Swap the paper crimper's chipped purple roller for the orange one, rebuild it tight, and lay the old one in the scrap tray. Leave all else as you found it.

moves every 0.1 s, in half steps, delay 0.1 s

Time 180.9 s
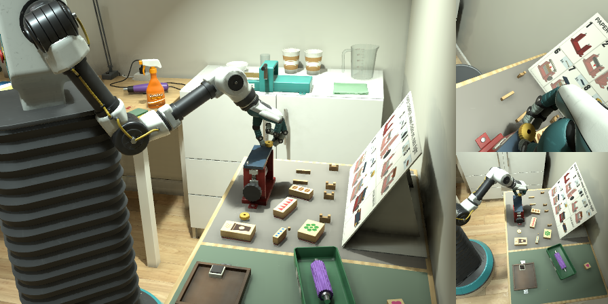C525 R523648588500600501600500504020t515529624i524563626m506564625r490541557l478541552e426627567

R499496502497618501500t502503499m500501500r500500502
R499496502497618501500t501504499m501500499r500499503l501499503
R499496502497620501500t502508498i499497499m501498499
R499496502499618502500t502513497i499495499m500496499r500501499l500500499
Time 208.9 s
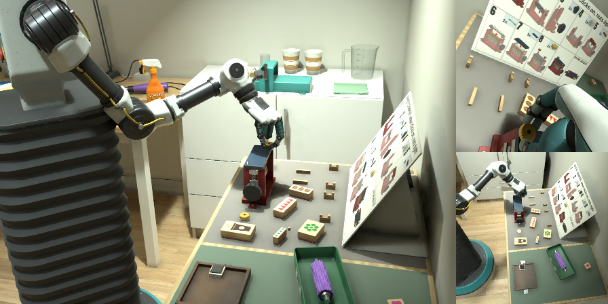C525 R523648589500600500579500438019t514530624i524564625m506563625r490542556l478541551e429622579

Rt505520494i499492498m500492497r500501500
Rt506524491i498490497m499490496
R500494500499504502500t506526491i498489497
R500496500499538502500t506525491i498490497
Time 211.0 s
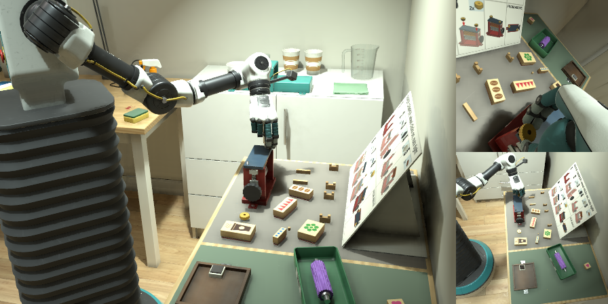C525 R523648589500600500513500401020t512529624i524563625m506564624r490543556l478541551e444607586

R496496502500414500500t500496500i501505500m500506500
R495496501500398500500
R496498500498396499500m500501500
R497498501498398499500t501498500i499501500m500500501r500498503l500500502
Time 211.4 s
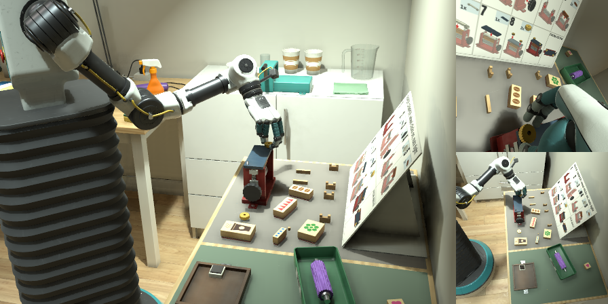C525 R523648589499600501563501422029t512525624i525568625m506569624r490543556l478541551e433618582

R497498501500398500500t503506500i499496500m500497501r500497510l501498509
R497496501501418498500t503506500m500496500
R497496501501444498500m500495500
R499496502500472500500t501502499i500501500m500499499
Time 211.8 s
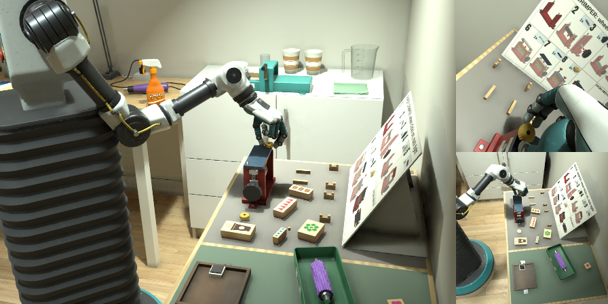C525 R523648588500600500598500479025t514527624i524566625m506567625r490540564l479539558e426625573

R499496502500492500500t501512497i499496499m500496498r500500499l500500499
R499498502500518500500t502522492i498491497m500492496r500500497l500500497
R499498502500542500500t503528490i498488497m500490496
R499496502500570500500r500500497l501500497
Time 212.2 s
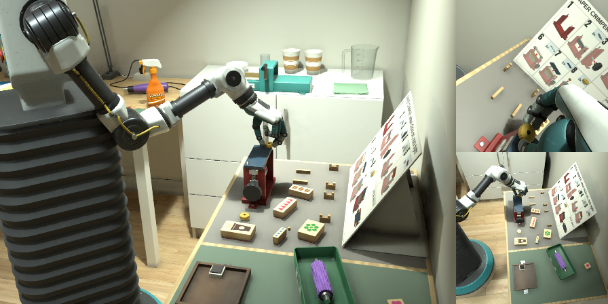C525 R522648588500600500599500487020t515529624i523564625m506564624r490540564l479539558e426626571

R500496500500588500500i499489497m499489496r500500497
R498496499498586499500m499488495l501501498
R499496497498568499500t507526491i498491497m499487495r500500497l500500498
R498496496500540500500t509524491i498493497l500500498
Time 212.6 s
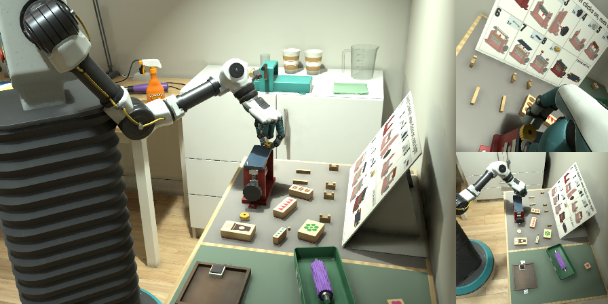C525 R523648589500600500579500439017t510531623i524561624m506564624r490540561l479540555e429621580

Rt512522493i498494498m500489496r500501497l500500498
Rt513520493i498495498m500490496l500501498
R497496498t513519494i498495498m500491496
Rt513518495i498496499m499492497r500501499l500501499
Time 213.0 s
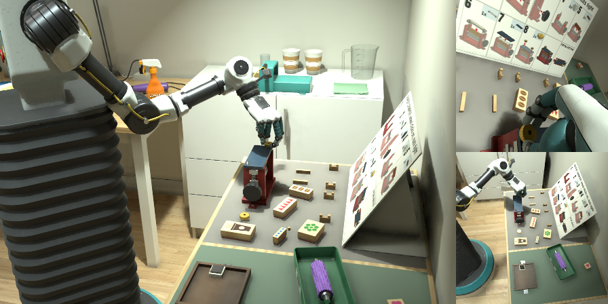C525 R523648589500600501568500426018t510531623i524562624m506564624r490541558l479540552e432619582

Rt506510497i499497499m500495498
R498494499t499501500i500499500m500499500r500500501l500500501
R498488499t498498500i500501500m500502500r500499501l500499501
R497476498t499497500i500504500m500504500
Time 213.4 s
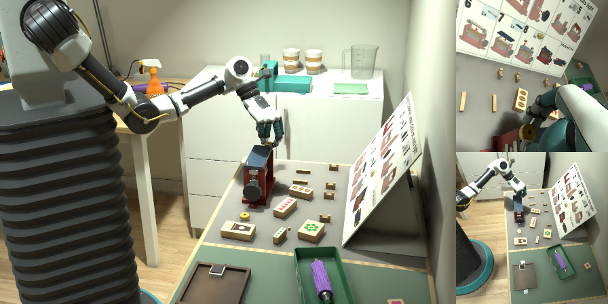C525 R523648589500600500568500426020t511529624i524562625m506565624r490541557l478541552e432619582

R495462497t499500499i500501500m500502500
R492456491500494500500t500495500i500505500m500505500r500500501l501500501
R484460468499488502500t502493500i500507500m500506500r500500502l500500503
R469478434499482502500t504494501i499507501m500505501r499501504
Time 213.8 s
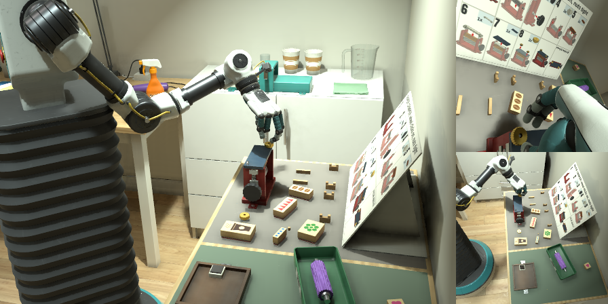C525 R522642587500600500568500427026t510526624i525566625m506568624r490541558l478540553e432618582

R458492406500480500500i499505501m500503501r499500504
R455498395500478500500t502499500r500500504l500500502
R456496393500480500500t501500500r500500502
R455496395498480499500r500500502l501500502
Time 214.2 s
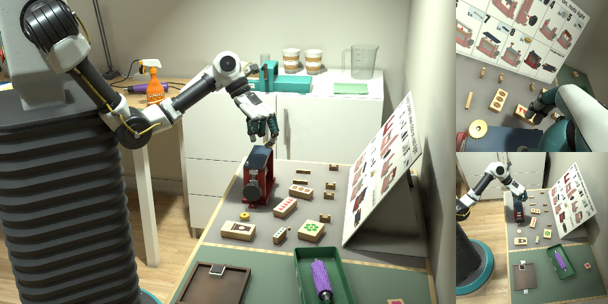C525 R515640571500600500578500437038t514520624i524573626m506573625r490541563l478540556e426626568

R455504398498478499500r500500502
R457516403500476500500t501500500l500500502
R461536415500474500500
R469566434499474502500l500499501
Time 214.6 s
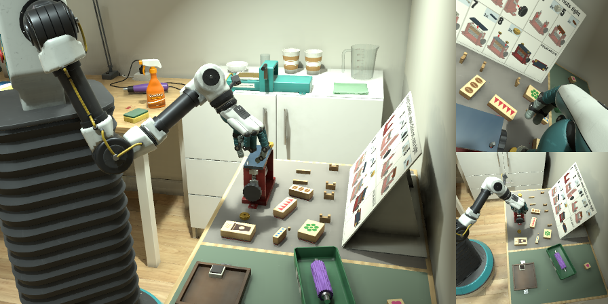C525 R507641549500600500587500450038t514520624i523573626m506573625r490541565l478540558e418631539

R481590461500474500500
R491600483500478500500
R497594498500482500500
R501572503500486500500
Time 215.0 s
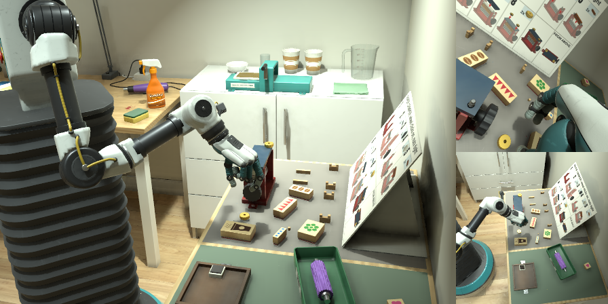C525 R502658539500600500594500466038t515520624i523573626m506573625r490541566l478539559e406628518

R501544503500490500500
R499520502
hold
hold
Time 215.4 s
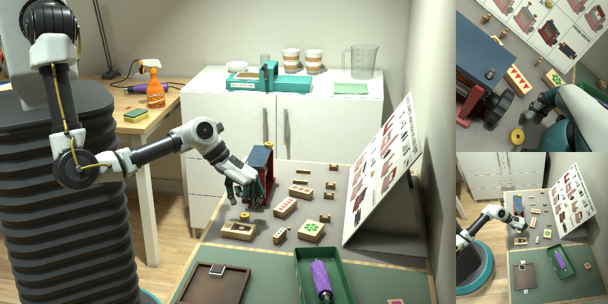C525 R502669540499600500596501473038t515520624i523573626m506573625r490541566l478539559e403629518

hold
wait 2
R501498503
hold
R502498504
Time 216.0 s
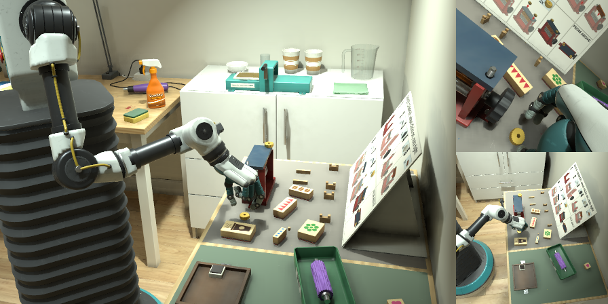C525 R502669540500600500596500473038t515520624i523573626m506573625r490541566l478539559e403629519

hold
hold
hold
R500514500
R499532497
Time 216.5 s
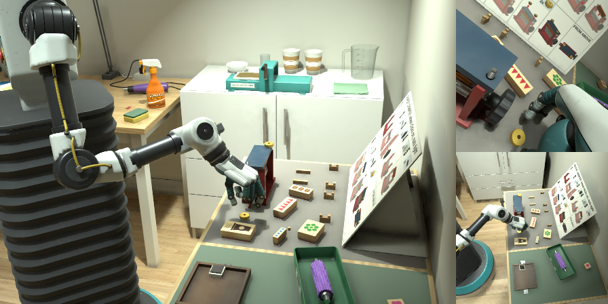C525 R502669540500600500596500473038t515520624i523573626m506573625r490541566l478539559e403629519

R499542497
R500536500501500498500
R501522503
hold
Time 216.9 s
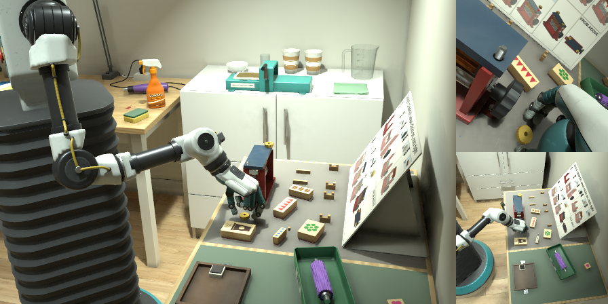C525 R503677539500600500596500473038t515520624i523573626m506573625r490541566l478539559e402630521

hold
R499496502t500506500i500493500m500494500
Rt500502500i500498500m500499500
Rt501509499i500495499m500496499r500500499l501500499
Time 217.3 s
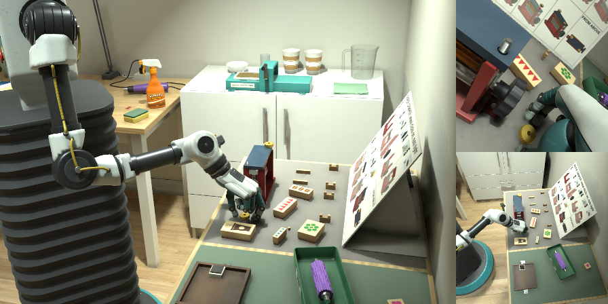C525 R503678539500600500596500473032t515523624i523570626m506571625r490541566l478539559e402630521

Rt500504500i500494500m500495500r500499500l501500501
Ri500495500m500495500
Rt499502500i500496500m500496500r500500501l500500501
Rt500504500i500497500m500496500
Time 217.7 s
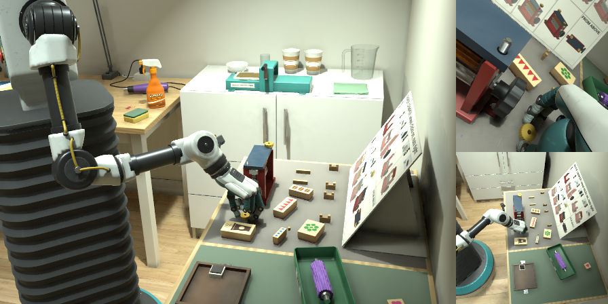C525 R503678539500600500596500473023t515527624i524565626m506566625r490540566l479539560e402630521

Rt500501500i500499500m500499500
Rt501508498i499495499m500496499r500500498l500500499
Rt502516495i499491497m500493497r500500497l501500497
Rt502521493i499489496m500491496r500500497
Rt502519494r500500497l501501497
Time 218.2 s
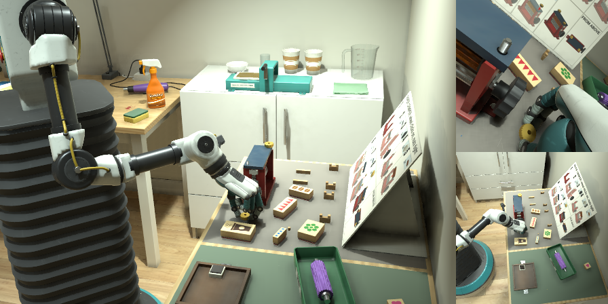C525 R503678539500600500596500473020t515529624i524563626m506564625r490540564l479539559e402630521

Rt502520494i498489497m499490496r500500497
Rr500500497l500500498
Rr500500497l500500498
hold
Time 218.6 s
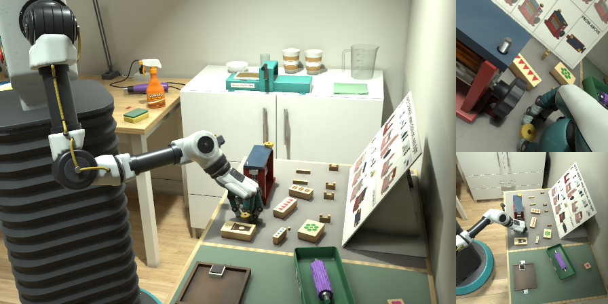C525 R503678539500600500596500473018t515530624i524563626m506564625r490540561l479540555e402630521

R499490502r500501497l500501498
R499476502
R499458502500492500500
R500442500500480500500r499501499l500501498
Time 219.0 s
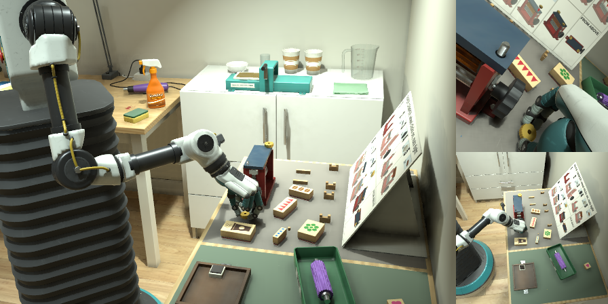C525 R503676539500600500596500473018t515530624i524563626m505563625r490541558l479541553e402630521

R500430500500468500500
R500420500500462500500
R499418502500460500500i498488496r500501499
R501416503500460500500
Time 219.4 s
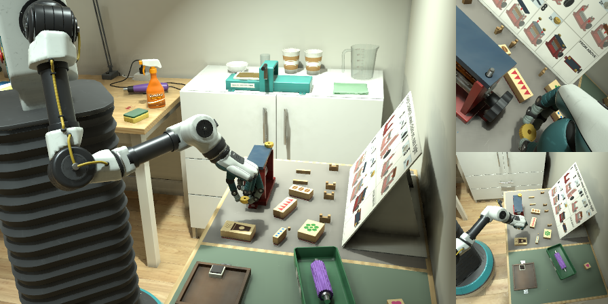C525 R503663539500600500600500493018t515530624i524563626m505563625r490542557l478542551e405623508

R500420507500460500500
R502426513499460502500
R502438524499460502500
R504452537502462501500
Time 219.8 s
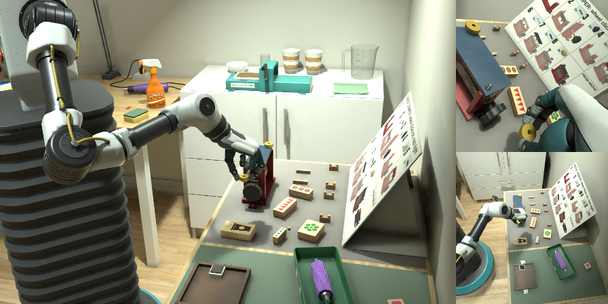C525 R503647540500600500598500521018t515530624i524562626m505563625r490542556l478542551e413604487

R508466551502462501500
R511478564500460500500
R512490572500460500500
R511498576500460500500
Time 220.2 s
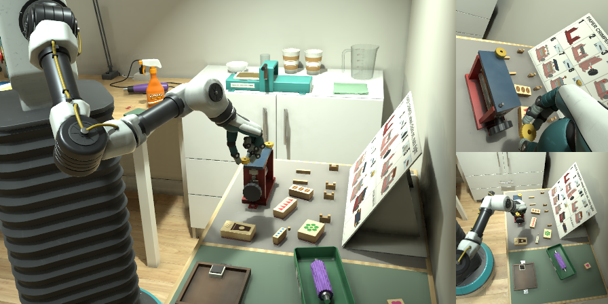C525 R504640549500600500588500547018t515530624i524562626m505563625r490542556l478542551e419603489

R508510565500462500500
R506524545501466498500
R502526520501464498500
R500514507500454500500
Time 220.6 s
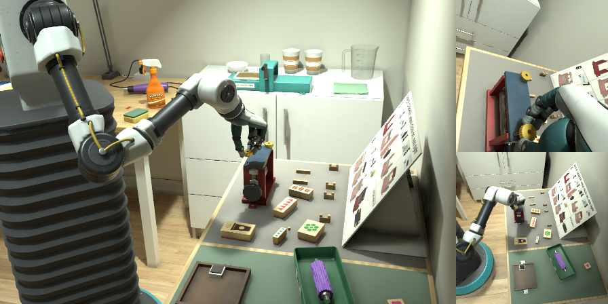C525 R506642561500600500573500569018t515530624i524562626m505563625r490542556l478542551e423617506

R500500500500434500500
R500496500500414500500
R499496502500400500500
R498496503500396500500
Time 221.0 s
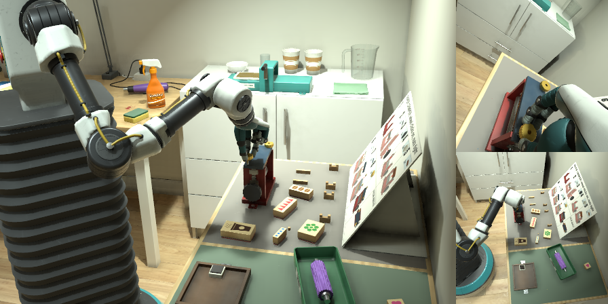C525 R506645562500600500536500593018t515530624i524562626m505563625r490542556l478542551e430613506

R498496503502402501500
R498494503502420501500
R498496503500448500500
R497496501500476500500
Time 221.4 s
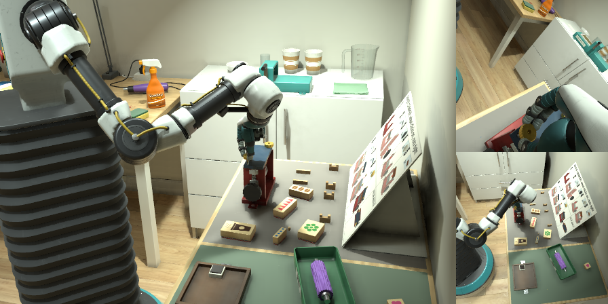C525 R506645562500600501471499596018t515530624i524562626m505563625r490542556l478542551e442612518

hold
hold
R497496501497500501500
hold
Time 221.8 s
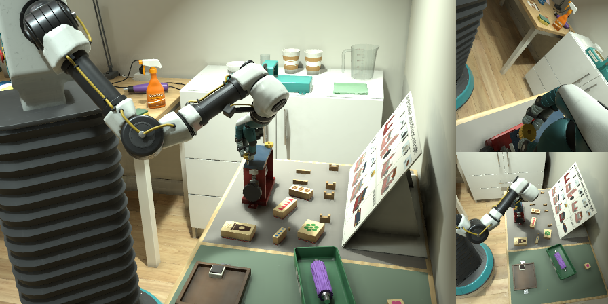C525 R506644562500600501461499592018t515530624i524562626m505563625r490542556l478542551e444612521

hold
hold
Rt501520493m501491497r500501500
R497498498
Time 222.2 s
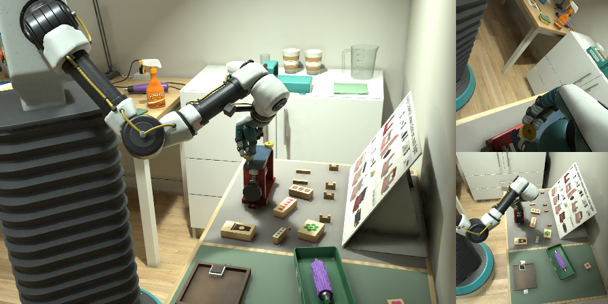C525 R506644562500600500461500592018t515530624i524562626m505563625r490542556l478542551e445612522

hold
R496496500
Rt502519494
hold
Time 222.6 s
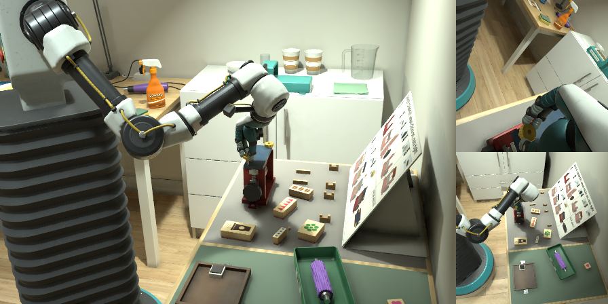C525 R506645562500600500461500592018t514530624i524562626m507564625r490543556l478542551e444612522

Rt502518494m499491496
R497498501t502517494i498489496
R497502501t502517495
R497508501t503518494
R499510502t503520493i497489496
